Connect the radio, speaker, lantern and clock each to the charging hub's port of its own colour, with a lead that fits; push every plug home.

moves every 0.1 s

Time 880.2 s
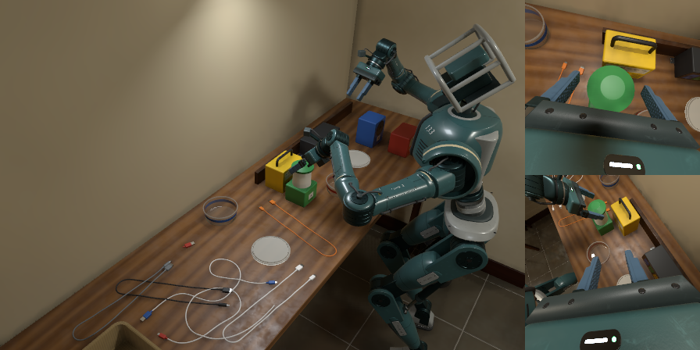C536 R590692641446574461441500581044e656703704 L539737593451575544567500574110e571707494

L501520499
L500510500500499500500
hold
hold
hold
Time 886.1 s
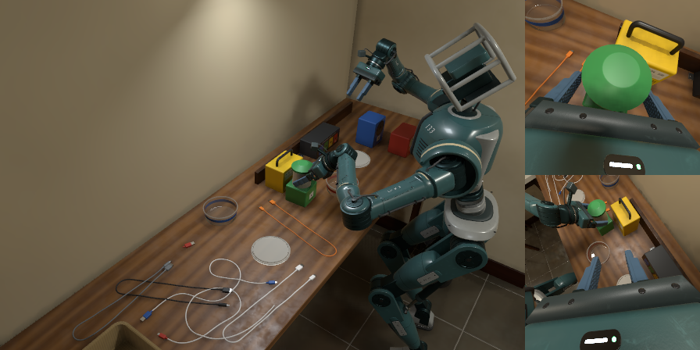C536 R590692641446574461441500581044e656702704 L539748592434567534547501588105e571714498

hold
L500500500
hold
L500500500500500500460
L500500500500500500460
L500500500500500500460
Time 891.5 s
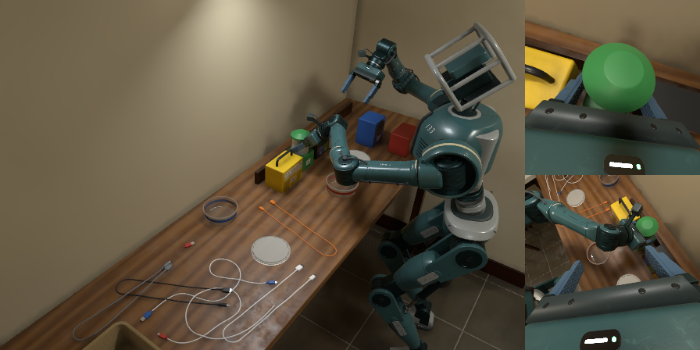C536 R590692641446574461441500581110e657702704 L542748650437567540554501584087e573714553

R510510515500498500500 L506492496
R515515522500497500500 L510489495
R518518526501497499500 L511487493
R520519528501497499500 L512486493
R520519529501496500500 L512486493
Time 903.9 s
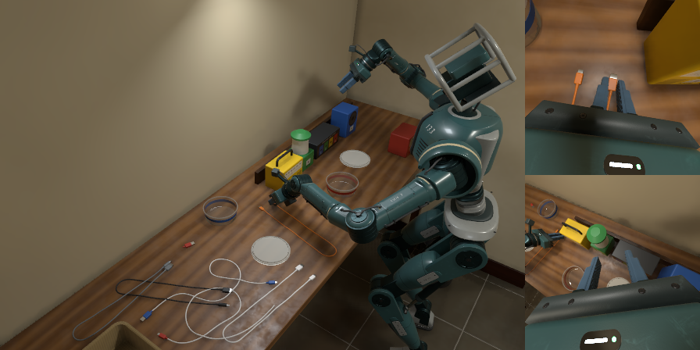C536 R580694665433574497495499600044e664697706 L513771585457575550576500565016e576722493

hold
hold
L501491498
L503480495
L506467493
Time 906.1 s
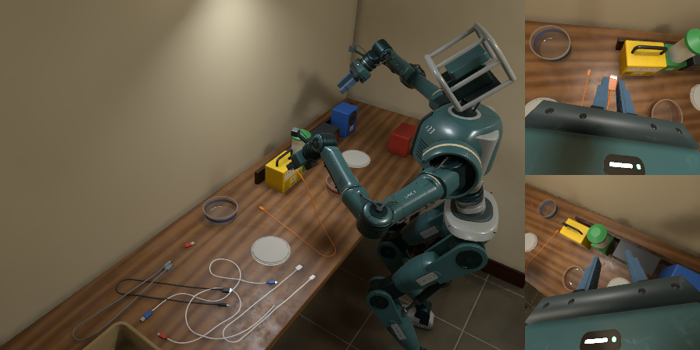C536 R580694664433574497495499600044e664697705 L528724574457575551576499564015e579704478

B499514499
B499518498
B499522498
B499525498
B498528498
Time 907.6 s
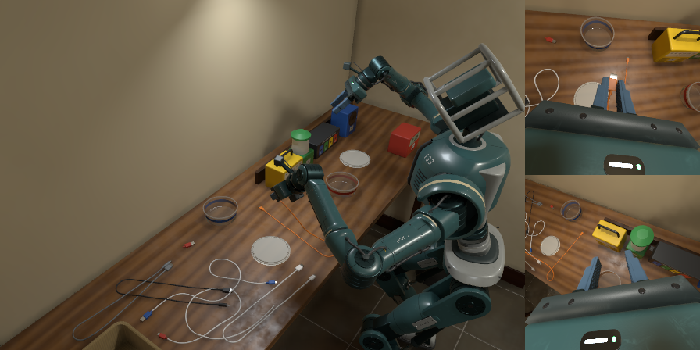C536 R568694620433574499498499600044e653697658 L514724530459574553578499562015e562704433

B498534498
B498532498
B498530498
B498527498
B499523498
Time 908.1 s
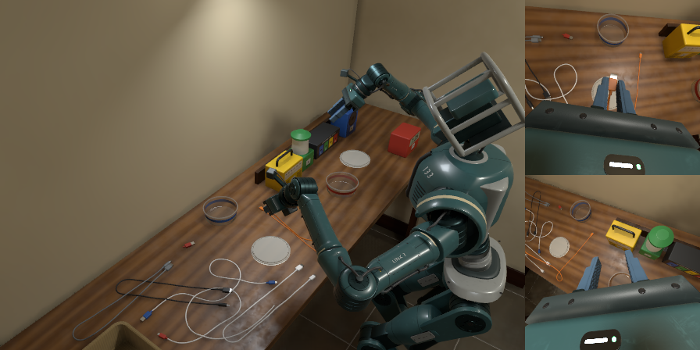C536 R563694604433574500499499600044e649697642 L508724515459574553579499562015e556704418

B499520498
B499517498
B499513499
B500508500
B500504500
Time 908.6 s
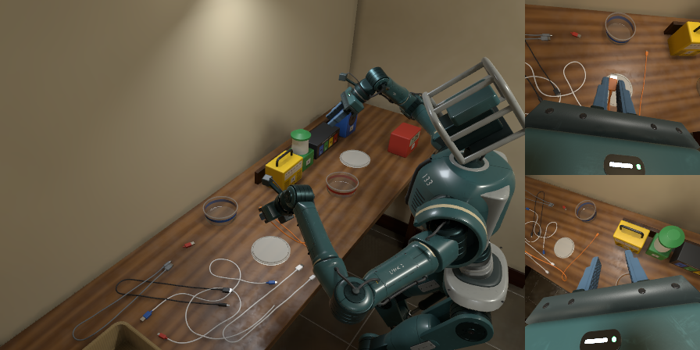C536 R561694597433574500499499600044e647697634 L506724508459574553579499561015e552704410

hold
hold
R493505496500503499500
R484511491500507498500
R474517486500511498500
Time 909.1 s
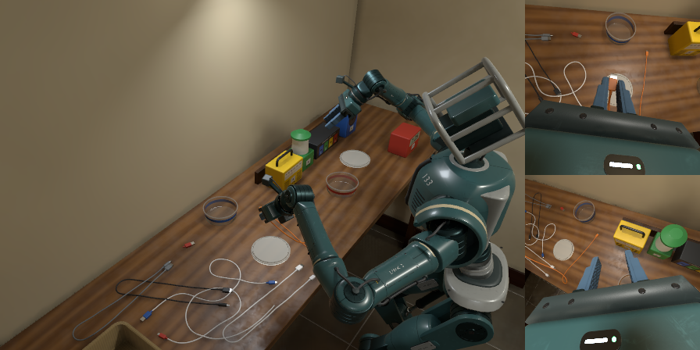C536 R557696595434575503504499600044e642697633 L506724508459574553579499561015e552704410

R467521482500513497500
R463524480499515496500
R461526478499516496500
R461526478499517497500
R461525478499517497500
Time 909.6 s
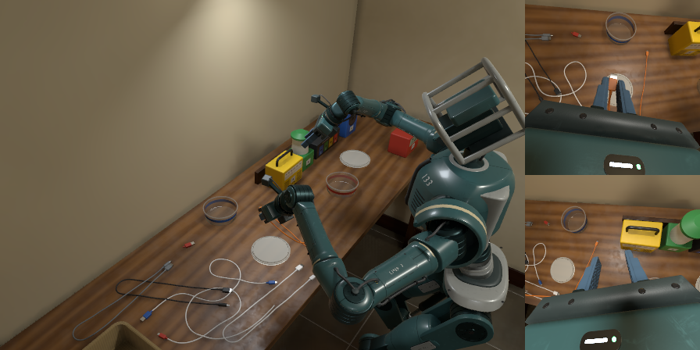C536 R540708585441579518529500596044e617699622 L506724508459575553579499561015e552704410

R461526478499516497500
R462526478498516497500
R462526477498516497500
R463527478498516498500
R465532481499515499500
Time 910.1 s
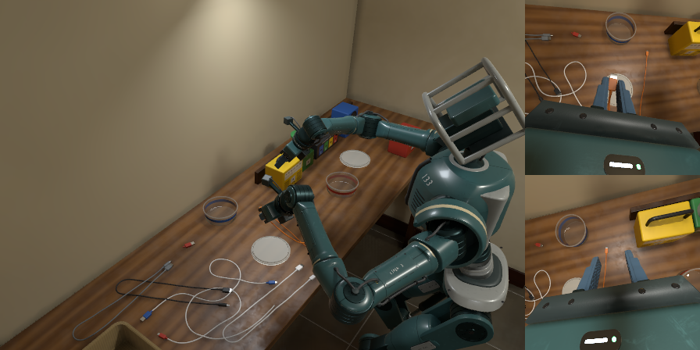C536 R517723571455583533559500581044e596700601 L506724508459574553579499561015e552704410

R469538486500514500500
R476544493502512503500
R484548500504509505500
R490549505505506505500
R494545507505505505500
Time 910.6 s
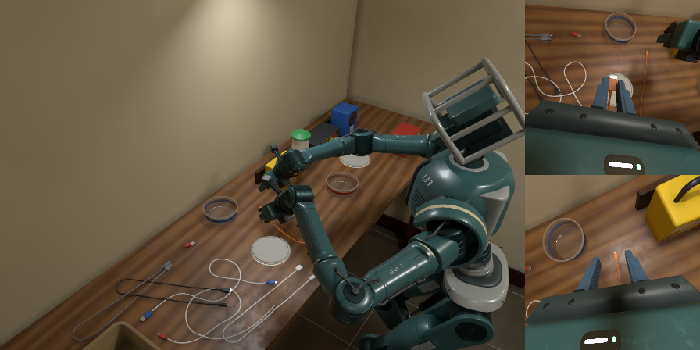C536 R505747568459579546574500567044e590709586 L506724508459574553579499561015e552704410

R496534505504503504500e501512496
R498523504503502502500e501504498
R499511503e500499499
hold
hold
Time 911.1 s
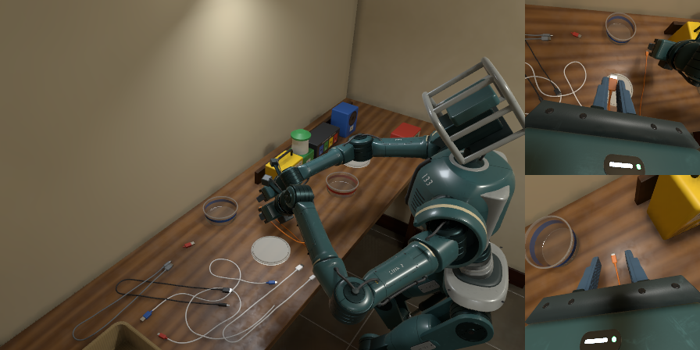C536 R504758570458575551577500564044e590712585 L506724508460574553579499561015e552703410

hold
R498509501500499501500
R496519503
R495527505500499500500
R495529504
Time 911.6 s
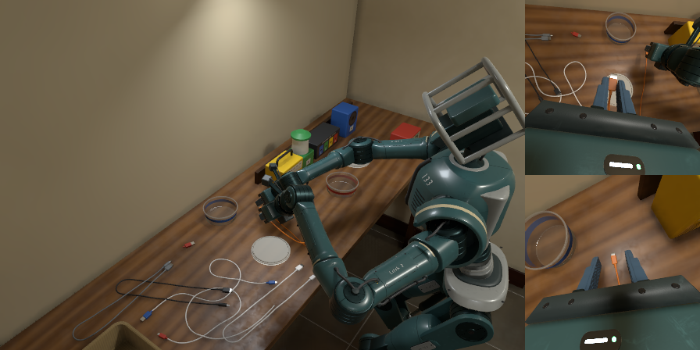C536 R502765571457575550576500565044e590715583 L506724508459574553579499561015e552703410

R497525502
R499517501
R500508500e500500500
hold
hold
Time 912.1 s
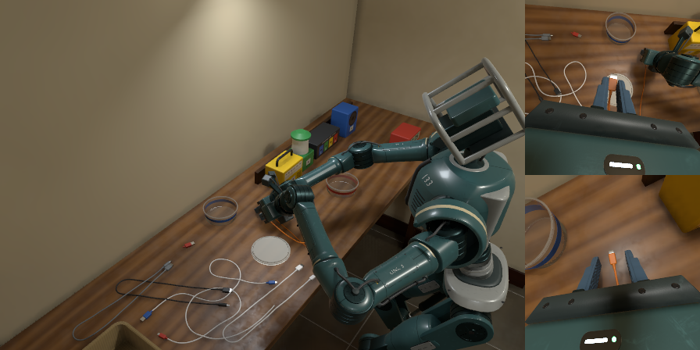C536 R502772572456575550576500566044e590718582 L506724508459574553579499561015e552704410

hold
R500500499500500500460
R500499499500500500460
R500499500500500500460
R500499501500500500467
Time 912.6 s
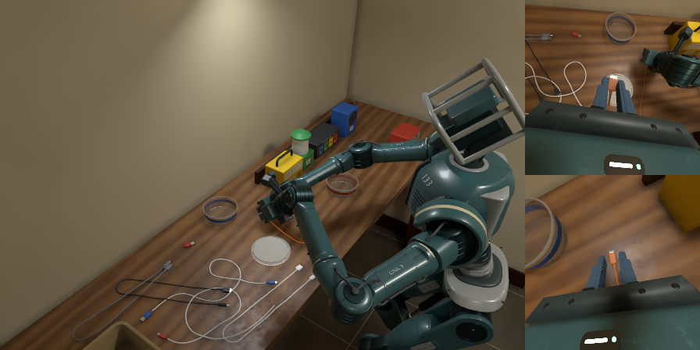C536 R502772571456575550576501565019e590718582 L506724508459574553579499561015e552704410

hold
hold
hold
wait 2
R502491498
R504480495
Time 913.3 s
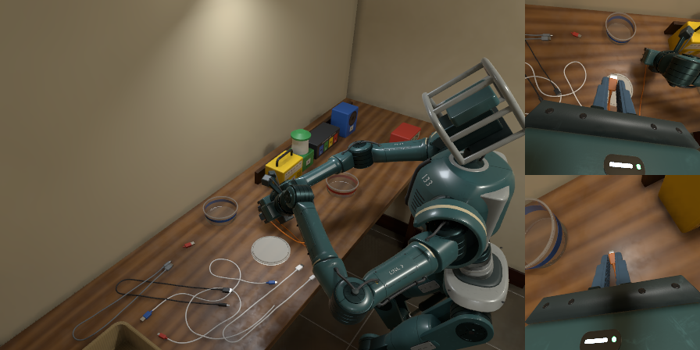C536 R502771571456575550575501566011e590717582 L506724508460574553579499561015e552704410

R506467492500500499500 L500498499
R508458490499499498500 L500495498500499500500
R510453487498498498500 L498486496501496501500
R512451485497498497500 L497477493501493501500
R514452483496497496500 L497469490501491501500
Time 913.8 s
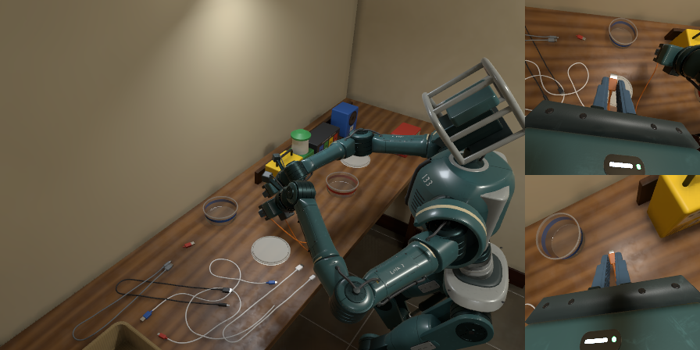C536 R506751566457577547574500567011e590707587 L505720507457574552577499564015e552702410

R515453483495496495500 L496464489501489502500
R516452487495496495500 L496463488501489502500
R517452493496495496500 L496464489501489502500
R519454504498494498500 L497468490501490502500
R521457516500494500500 L497472491501492501500
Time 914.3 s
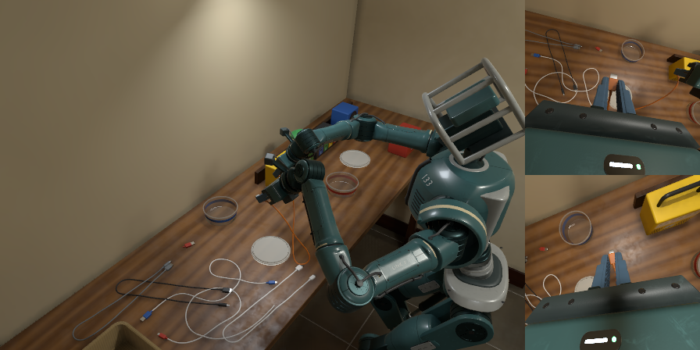C536 R516722561459583538567500574011e591695592 L503699500444571543561500579015e551695411

R522462527502494502500e521475533 L497477493501494501500
R522466533503493503500e526477537 L498482494500495501500
R523469535503493504500 L499484495500495501500
R523469536503494504500 L498484495501495501500
R522470536503494504500 L498485495500495501500
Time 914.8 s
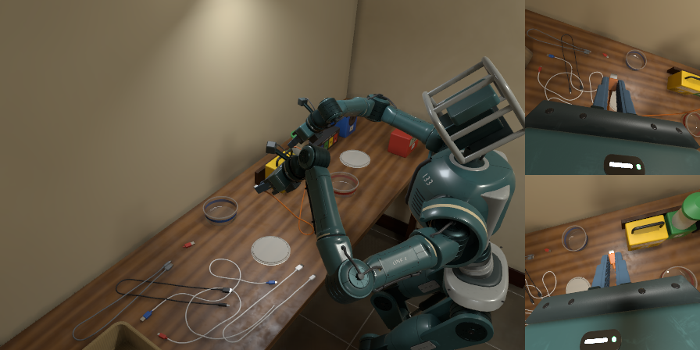C536 R529704578449578536558500582011e605685611 L502689496438569538552500585015e550690413

R522469536502493504500 L498484494500495501500
R522469536502493504500 L499484495500495501500
R522468536503493504500 L499484495501495501500
R522469535503494504500 L498484494501495501500
R522469535502494504500 L498484494500496501500
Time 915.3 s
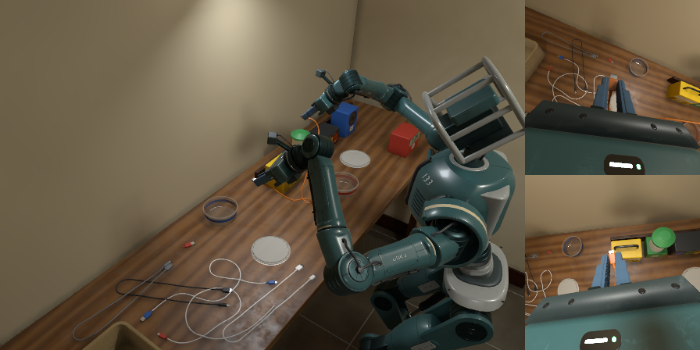C536 R541687598439572532547500589011e624682625 L501680493434568532544500590015e550687415

R521470533502494504500 L499485495500496501500
R520473531502494504500 L498487495500496500500
R514480523502495503500 L498490497500497500500
R509486515501497502500 L499493498500498501500
R504493507
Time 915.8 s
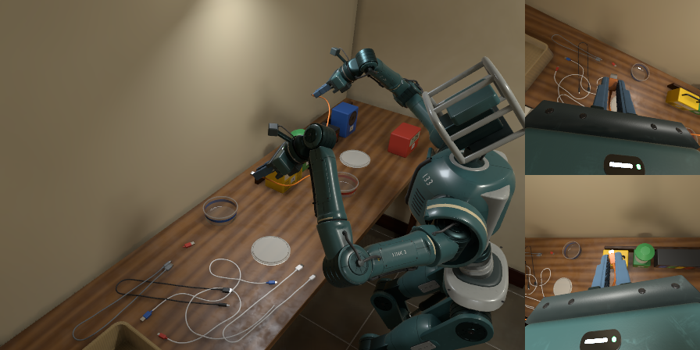C536 R549675611432568528538500593011e637682631 L500674491432567529539500592015e549683417

R502498502500500501500
hold
hold
hold
hold
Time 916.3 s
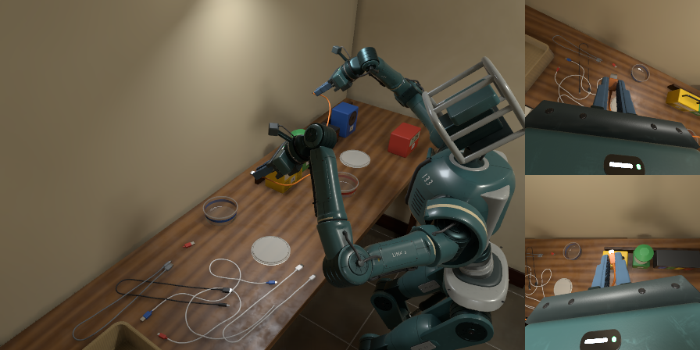C536 R550673612431567528538500593011e638682631 L500673491431567528538500592015e549683417

B500499495
B501497486
R500500501 B502495477
B502493467
B502491458
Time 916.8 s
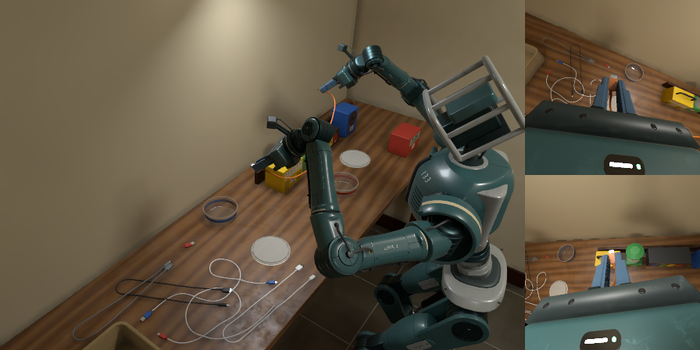C536 R557673620433567532544500590011e647682633 L500674503433567533544500590015e544683426

B503489450
B504487443
B504485437
B504484431
B503484426
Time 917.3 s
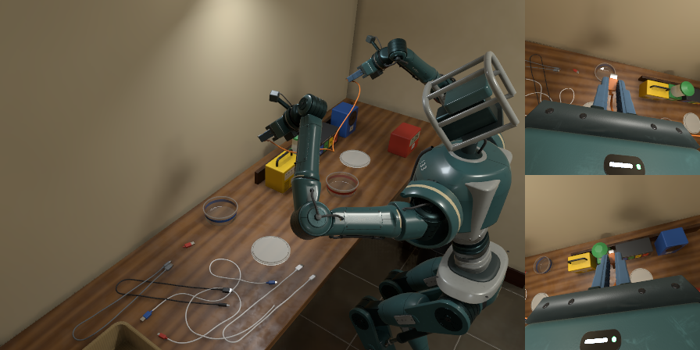C536 R588673646442567546563500578011e678682638 L506674544442567547563500578015e532683459

B504483422
B504482420
B504482420
B504482421
B504483422
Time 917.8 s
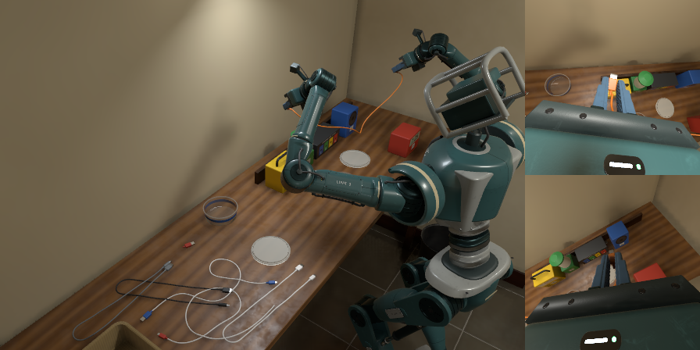C536 R631674666456567560581500558011e720682634 L525674590457567560581500558015e527683505

B504483423
B504484427
B504485432
B503486439
B503488445
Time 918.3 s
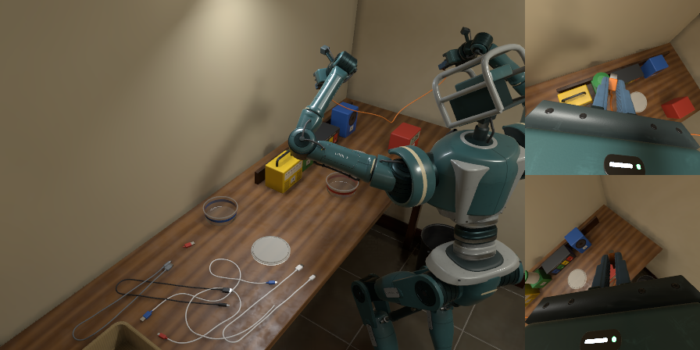C536 R679673674475567570594500534011e755682619 L556674629475567570594500533015e535683547

B503489453
B503491461
B502493470
B501496479
L499500499500500499500 B500498489
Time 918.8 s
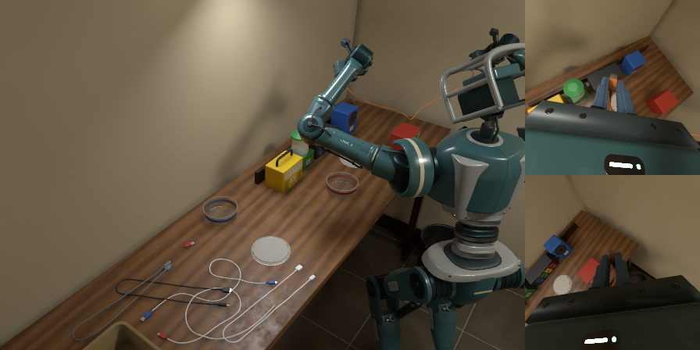C536 R708673672486567573598500519011e771682608 L579673648486567573598501518015e543683566

hold
hold
hold
hold
hold
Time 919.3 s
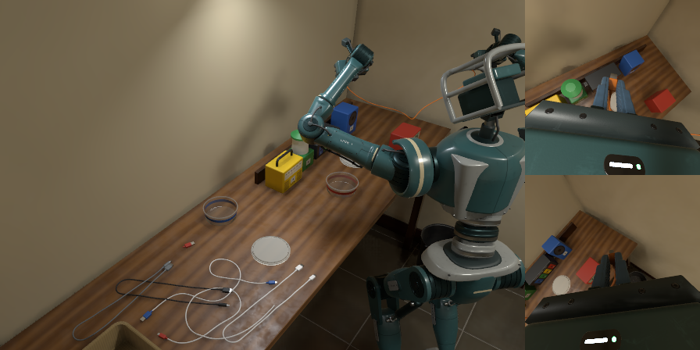C536 R708673672487567573598500518011e771682607 L579673648487567573598500518015e543683567

hold
hold
R494496497500498500500 L502507505500497500500
R487491493500496500500 L505517511499494500500
R478485488501493500500 L508528517498490500500
R472480485501491500500 L509535522498487500500
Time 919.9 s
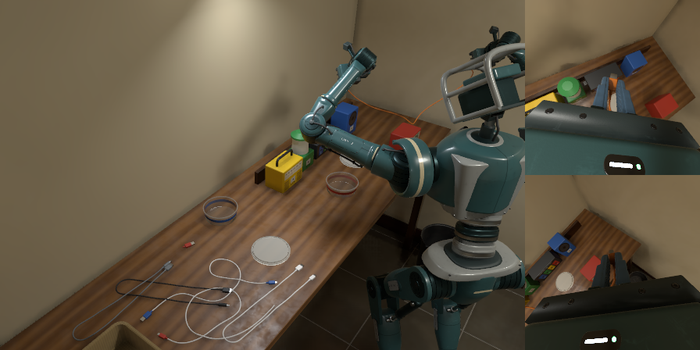C536 R703670669482567573597500524011e769680609 L581680652481568571597500526015e545685571

R468477483501490501500 L511539525498485500500
R467477483501490501500 L512541525498485499500
R466477482502490501500 L512542526498484499500
R466476481502489501500 L512542526498484499500
R466476481501489501500 L512541525498485499500
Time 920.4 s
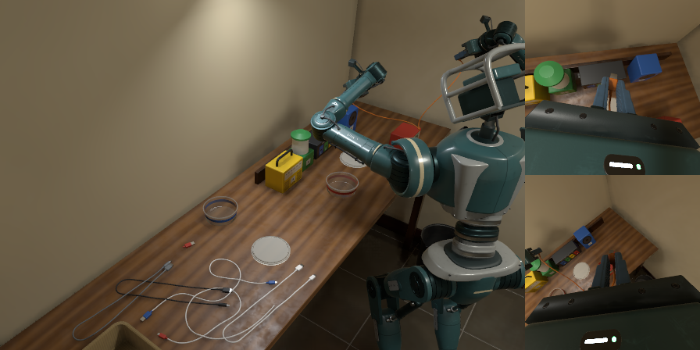C536 R687658660470565570592500540011e759672613 L587700665465571561586499551015e557691585

R466476481501489501500 L512541525498485499500
R467477481501490501500 L512542525498485499500
R468478482501490501500 L513542524498485499500
R472480485501491501500 L511542522499487499500
R476484487501492500500 L508543519499489499500
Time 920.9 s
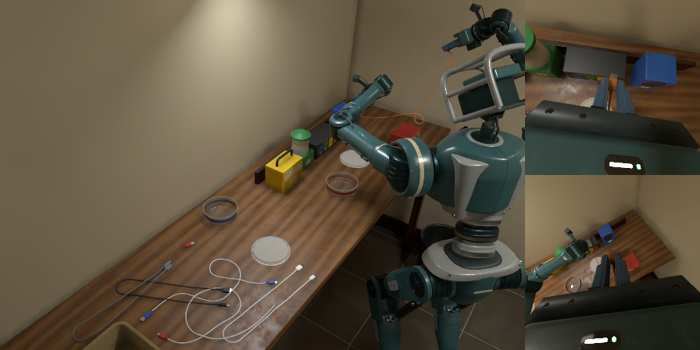C536 R668645649455563563581500558011e747664615 L594725680450574545567500574015e575699598

R483490490501494500500 L504544514500492499500
R489495493501497501500 L501544510500495499500
R494498496500498501500 L499544507
R497501499 L497542504500499500500
R499503500 L496541503
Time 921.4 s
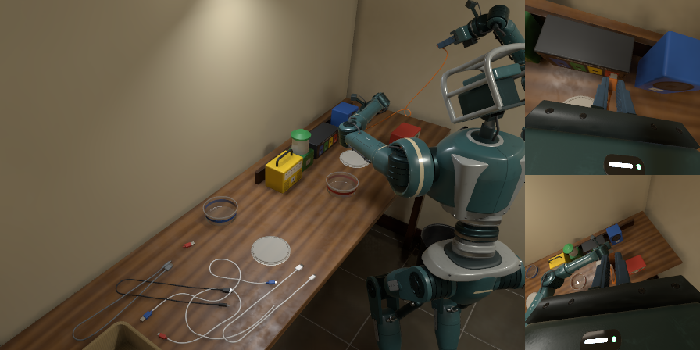C536 R662642646450562560578500563011e743662616 L595749685447575539559500580015e583709600

R500503500 L496539502
R501502500 L497531501500501500500
L498520501
R500501500 L500510501
hold
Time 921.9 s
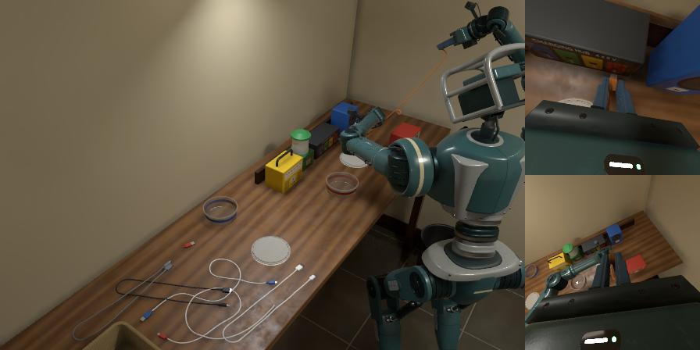C536 R662643646450562560578500563011e743662616 L594763686447575539560500580015e585715599

hold
hold
L499500500
hold
L499500500
L499500500
L499500500
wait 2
L498500502
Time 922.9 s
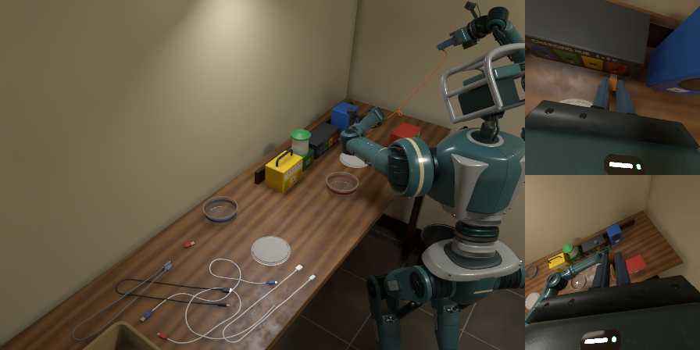C536 R662644646451562560578500563011e743662616 L593763686447575539560500580015e585715599

L496501504
L496501505
L496500504
L496500503
L496500503
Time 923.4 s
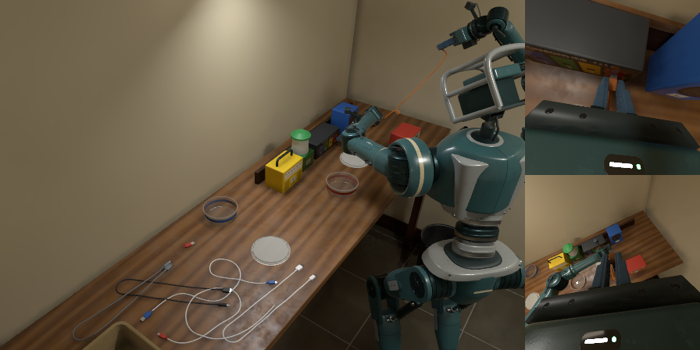C536 R662644646451562560578500563011e743662616 L591764688447575539560500580015e586715600

L496499503
L496499503
hold
hold
L494500504
L491500506
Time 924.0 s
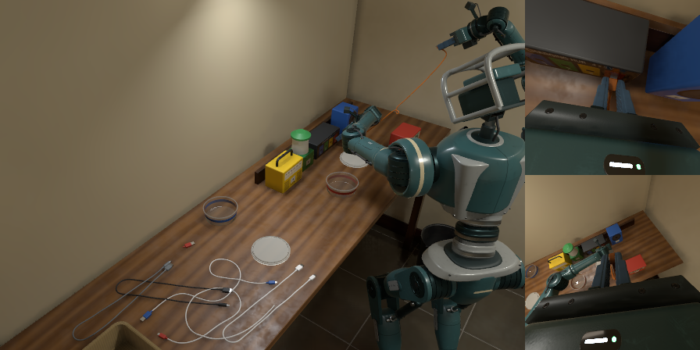C536 R662643645450562560578500563011e743662616 L590763689448576539560500580015e587715600

L489500507
L488500508
hold
hold
hold
L493500504
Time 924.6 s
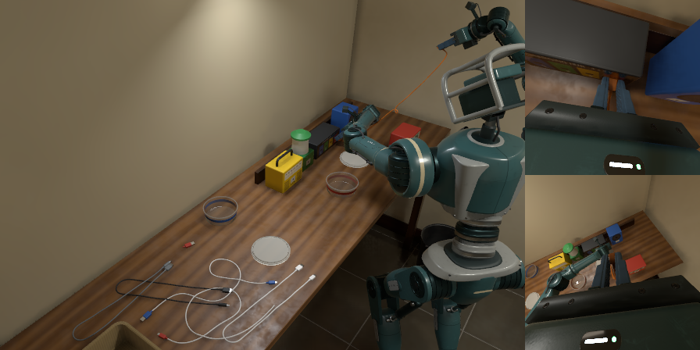C536 R662643645450562561578500563011e743662616 L589763690448577538560501580015e588714600

L497500502
L499500500
L501500499
L502500499
hold
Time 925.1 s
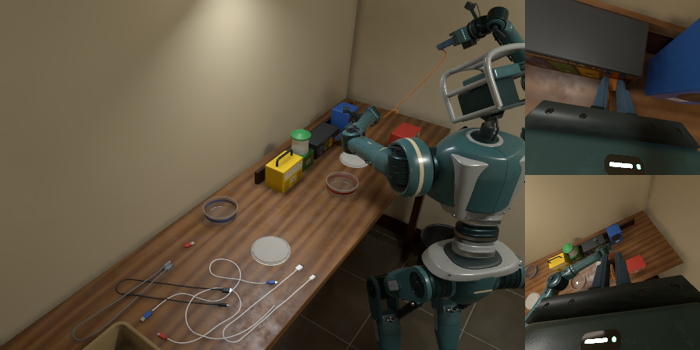C536 R662644646451562560578500563011e743662616 L589764690447575540560500580015e586715600

hold
L502500499500500500514
L502500499500500500513
hold
hold
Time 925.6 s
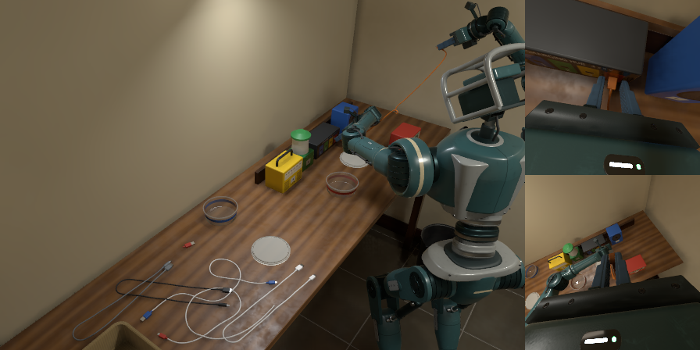C536 R662644646451562560578500563011e743662616 L590764689447575540560500580028e587715600

L501494499
L502484497
L504472497
L505460496
L506451496
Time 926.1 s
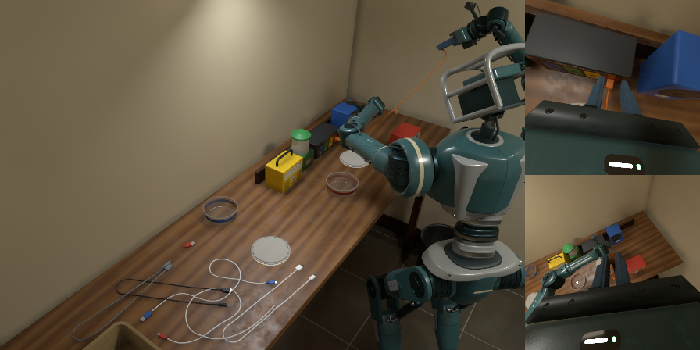C536 R662644646450562560578500563011e743662616 L592752688447575540560500580028e584710600

L507448495
L507446496
L506446496499500499500
L505446494500501499500
L504449491500503500500
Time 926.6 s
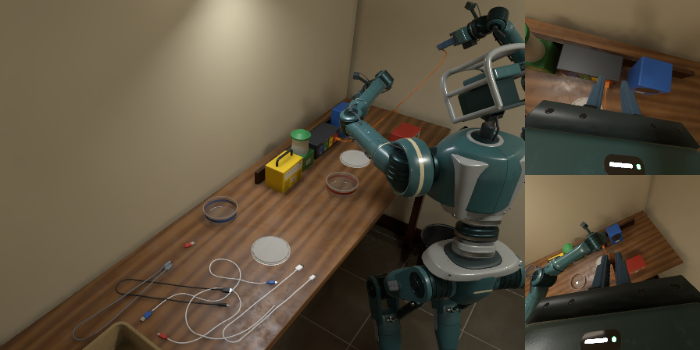C536 R662644646450562560578500563011e743662616 L595723685448575540561500579028e583696601

R501504500500499499500 L504462490500507501500
R503512500499498499500 L509481491500513501500
R505519500498497498500 L515496493500517500500
R506523500497495497500 L520501495500519500500
R506526500497495497500 L523501497500519500500
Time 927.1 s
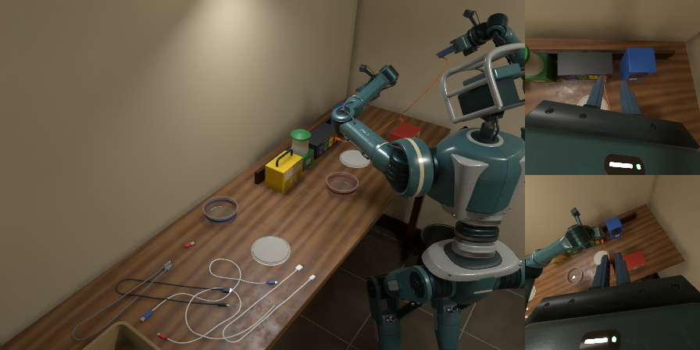C536 R664652646449566555574500568011e747667617 L602713680460574554581500559028e575693598

R506526499497495497500 L523501498500518500500
R507525499497495497500 L523501497500518500500
R507525499497495497500 L524501496500519499500
R506527500497495497500 L524501497500519499500
R506528500497495497500 L524500497500518500500
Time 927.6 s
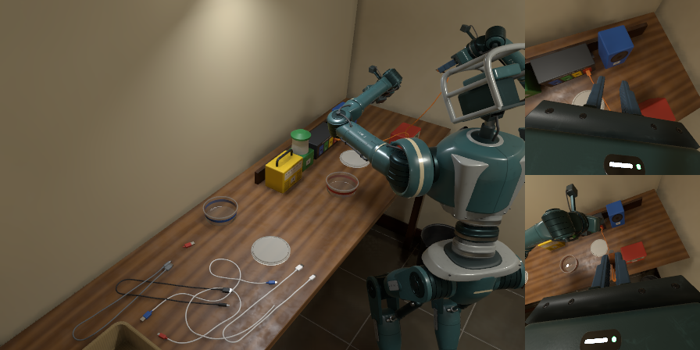C536 R668667645448572547567500574011e753676618 L615713678482575564596500528028e571695596

R505530500497496497500 L524500496500518500500
R504533500498497498500 L524500496500519499500
R503536500499497498500 L524501496500519499500
R503537500499498498500 L524501496500518500500
R503540500 L525500495500519500500
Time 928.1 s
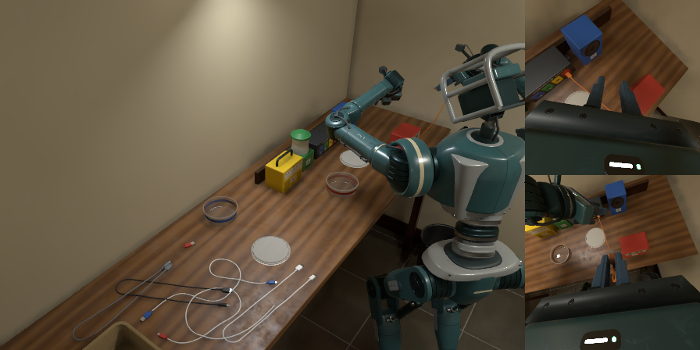C536 R670686645449575542563500578011e759687617 L629713676504575566600500493028e570696595

R502542501 L524500495500519499500
R501544501 L523501495500518499500
R500546500 L524501494500518500500
R500545500 L524500494501519500500
R500545500e511519491 L524500494501519500500
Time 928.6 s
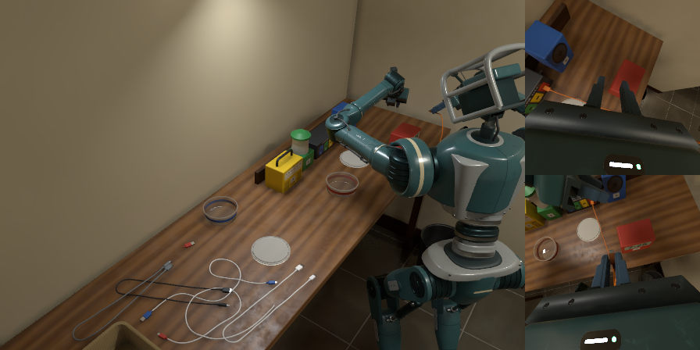C536 R670710645448575542563500578011e766700613 L642713673528574561591500458028e570699595

R500544500 L523501494500518500500
R501542500500500499500 L522500495500517499500
R501536500 L518500496500514499500
R500525500 L513500496500510500500
R500514500 L507501497500506500500
